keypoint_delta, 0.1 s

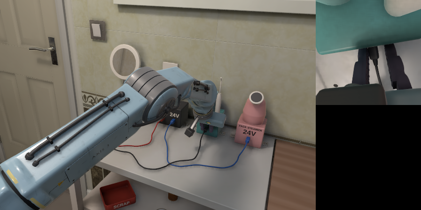R 186 478 846, 20 89 41, 90 1 -44, 22. Base. Camera 522, 1 42 91, 100 -2 0

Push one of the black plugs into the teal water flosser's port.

R498493496497500500498500502 B500500500
